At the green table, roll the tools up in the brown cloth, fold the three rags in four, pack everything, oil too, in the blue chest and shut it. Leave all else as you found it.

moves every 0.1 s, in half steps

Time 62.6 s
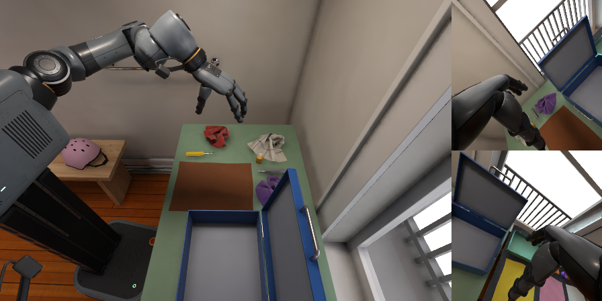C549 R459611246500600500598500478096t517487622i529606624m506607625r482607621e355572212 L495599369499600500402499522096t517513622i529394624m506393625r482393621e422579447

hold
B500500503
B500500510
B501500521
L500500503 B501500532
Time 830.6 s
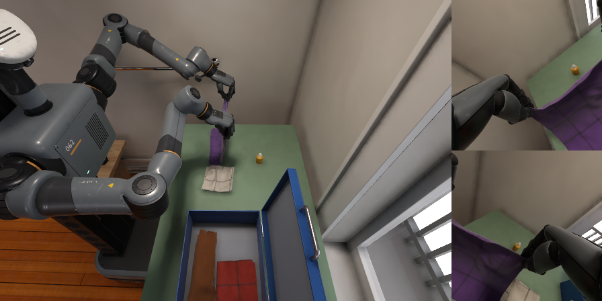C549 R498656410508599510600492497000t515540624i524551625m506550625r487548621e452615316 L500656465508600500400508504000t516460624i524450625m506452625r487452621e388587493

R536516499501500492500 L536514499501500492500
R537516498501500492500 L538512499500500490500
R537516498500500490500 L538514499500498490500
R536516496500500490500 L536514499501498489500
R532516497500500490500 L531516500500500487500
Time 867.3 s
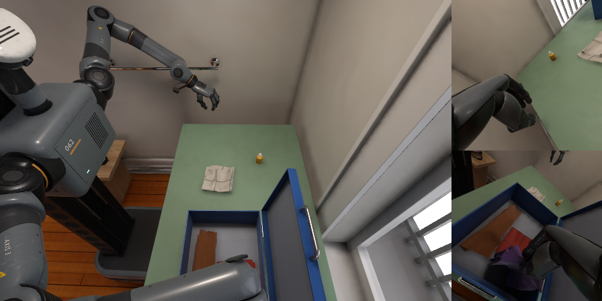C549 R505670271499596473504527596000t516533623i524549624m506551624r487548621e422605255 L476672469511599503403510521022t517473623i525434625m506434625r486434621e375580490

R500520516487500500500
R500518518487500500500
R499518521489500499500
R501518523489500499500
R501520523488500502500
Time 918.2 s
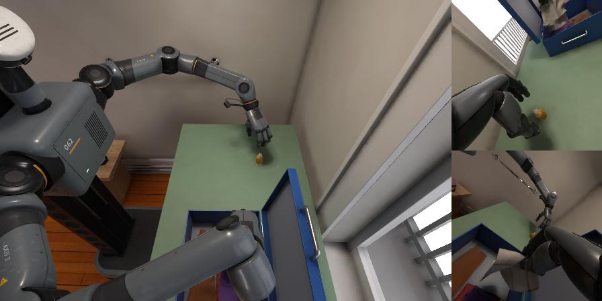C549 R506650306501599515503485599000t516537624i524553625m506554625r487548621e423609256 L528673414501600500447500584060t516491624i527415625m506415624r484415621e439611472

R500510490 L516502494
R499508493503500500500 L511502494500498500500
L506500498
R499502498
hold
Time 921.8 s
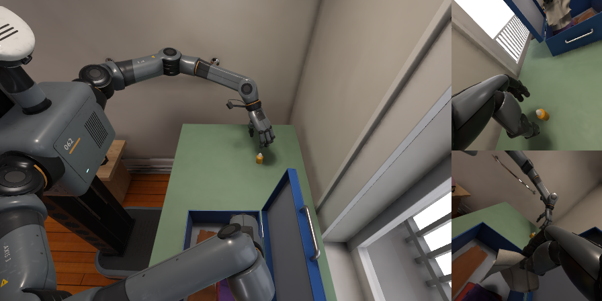C549 R506652305501599517503483599000t516537624i524553625m506554625r487548621e423610255 L530673413500600500445500584060t516491624i527415625m506415624r484415621e441612470

R500510500
R500514500503500500500
R499518498504500499500e499502498
R499520498504500499500
R497520497504500499500
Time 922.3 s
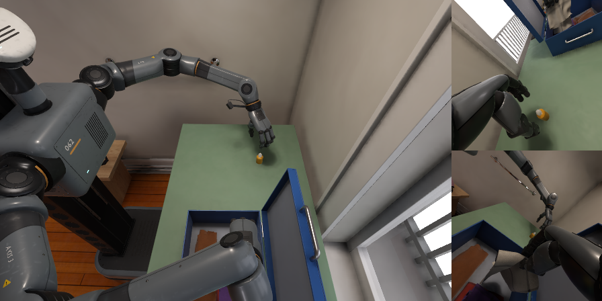C549 R506657305501598520503480598000t516537624i524553625m506554625r487548621e422611255 L530673413500600500445500584060t516491624i527415625m506415624r484415621e441612470

R497520497506500501500
R499520496506500501500
R501520492504500499500
R500518487504500499500
R499516483
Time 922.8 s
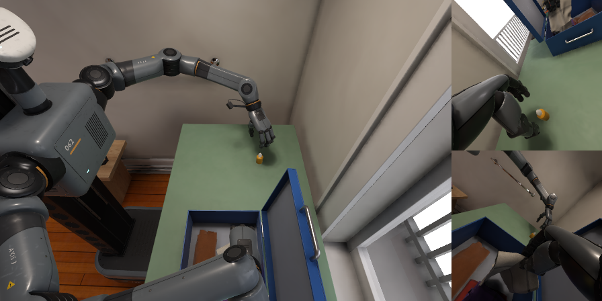C549 R506662303501597525503475597000t516537624i524553625m506554625r487548621e422615255 L530673413500600500445500584060t516491624i527415625m506415624r484415621e441612470

R498514478503500500500
R499512477503500500500
R498512478
R499512480
R499510480
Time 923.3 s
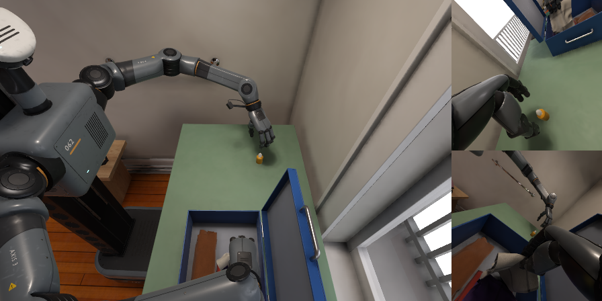C549 R505665297501596526503474596000t516537624i524553625m506554625r487548621e421616255 L530673413500600500445500584060t516491624i527415625m506415624r484415621e441612470

R499508480
R498508478
R499508477
R499508477
R499508480
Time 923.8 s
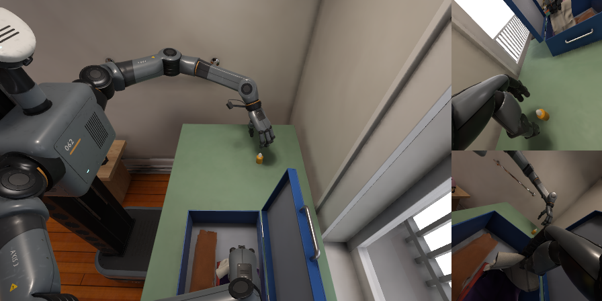C549 R505667291501596526503474596000t516537624i524553625m506554625r487548621e421617255 L530673413500600500445500584060t516491624i527415625m506415624r484415621e441612470

R499506483
R498504486
R500502490
R501500494
hold
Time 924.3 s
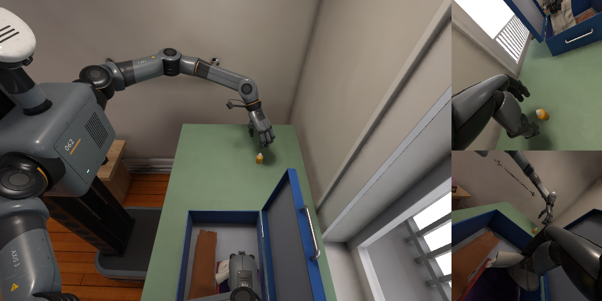C549 R505668288501596526503474596000t516537624i524553625m506554625r487548621e421618255 L530673413500600500445500584060t516491624i527415625m506415624r484415621e441612470

hold
hold
hold
hold
hold
hold
R499500498
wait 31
R500502500
R499504498e503494500
R499508496
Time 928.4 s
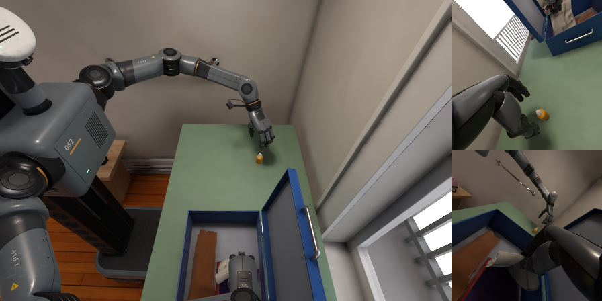C549 R505669288501596526503474596000t516537624i524553625m506554625r487548621e421617255 L530673413500600500445500584060t516491624i527415625m506415624r484415621e441612470

R499510493
R498516491
R500518490
R498520488
R498520488
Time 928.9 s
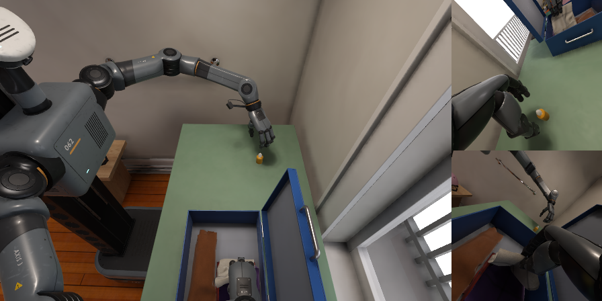C549 R505673285501596526503474596000t516537624i524553625m506554625r487548621e422619256 L530673413500600500445500584060t516491624i527415625m506415624r484415621e441612470

R498518486499500498500
R498516486
R500516484497500500500
R500516484
R499516483
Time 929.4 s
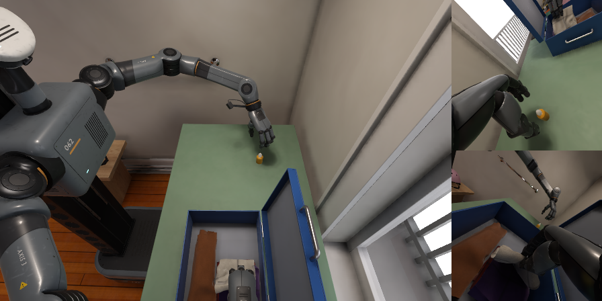C549 R505678281501597525503475597000t516537624i524553625m506554625r487548621e423621257 L530673413500600500445500584060t516491624i527415625m506415624r484415621e441612470

R497516484
R499516483497500500500
R500516484
R500516484497500500500
R498516486
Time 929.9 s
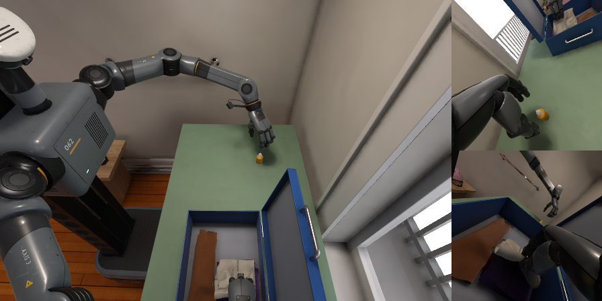C549 R505682277501597523503477597000t516537624i524553625m506554625r487548621e424622258 L530673413500600500445500584060t516491624i527415625m506415624r484415621e441612470

R499516483496500501500
R499514483
R498512486
R498510488497500500500
R499506493
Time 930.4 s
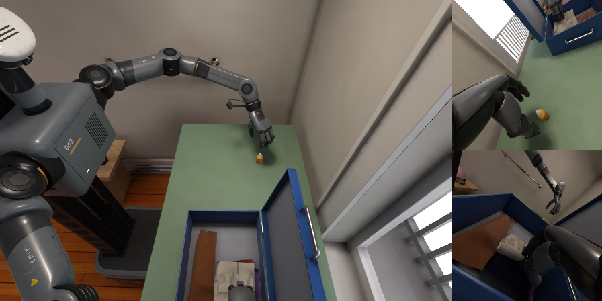C549 R504686273501598521503479598000t516537624i524553625m506554625r487548621e425624260 L530673413500600500445500584060t516491624i527415625m506415624r484415621e441612470

R501504494
hold
hold
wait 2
R499498498t502520493i499490496m500495498r500501500
R500498497497500500500t501508497i500499499m500502499r499509501
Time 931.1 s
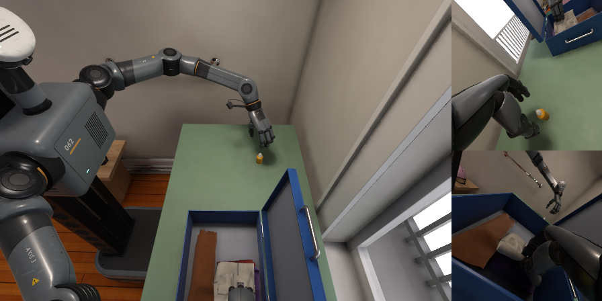C549 R505686272501598521503479598000t516537624i524554625m506554625r487549621e425624260 L530673413500600500445500584060t516491624i527415625m506415624r484415621e441612470

R499498496t500494499i501510500m500510500r499514501
R499498496497502500500t500489499i501514500m500512499r499516500
R499500496t500487500i501513499m500511500
R499500496498500501500t500492500i501506500m500505500r499506499
R500500497497500500500t500498500i500501500m500501500
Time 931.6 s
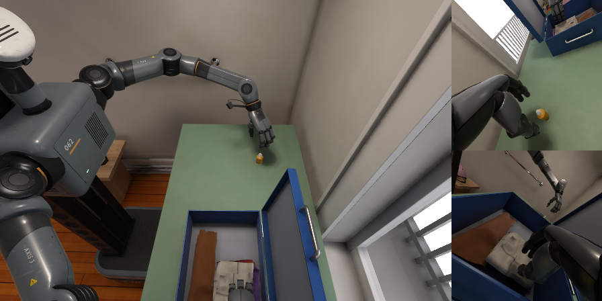C549 R504686271501598519504481598025t517526623i525568625m506568625r486566621e425623259 L530673413500600500445500584060t516491624i527415625m506415624r484415621e441612470

R502498496497500500500
R499498496497500500500
R500498497497500500500
R499500496496500501500
R501498494493500501500
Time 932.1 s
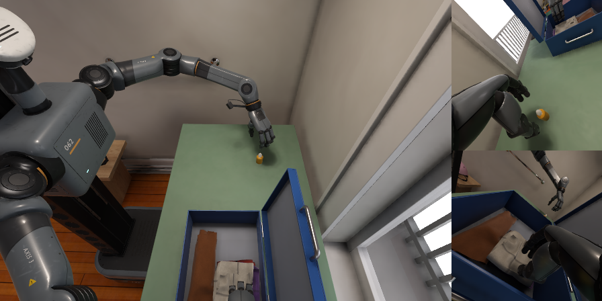C549 R504686270501599515504485599024t517527623i525567625m506567624r486567621e425623259 L530673413500600500445500584060t516491624i527415625m506415624r484415621e441612470

R499496493493500501500
R500496490490500500500
R498494488487500500500
R500490487487500500500e494480492
R498484486484500500500
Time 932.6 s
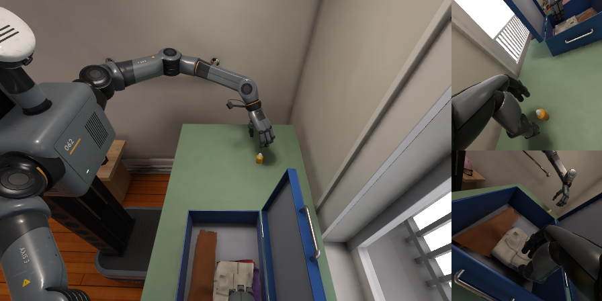C549 R504684266500600505504495600024t517527623i525567625m506567624r486567621e424620258 L530673413500600500445500584060t516491624i527415625m506415624r484415621e441612470

R498478488483500501500
R498474491486500502500
R498470494490500500500
R497466497494502499500
R497464500497504500500
